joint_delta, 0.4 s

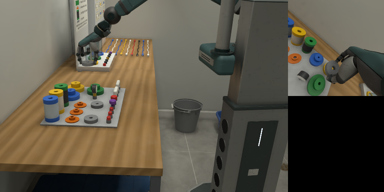R joints -78 52 74 18 0, 190 703 167, 0 0 -100, 21 98 0, 31, tips 15 15 124, 15 77 125, 6 45 63. Torso joints 727. Base. Camera -1127 646 518, 92 -15 -37, -14 -99 3

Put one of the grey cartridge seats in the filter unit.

R531506460531495485t501517498i502483497m500500500 B500500500
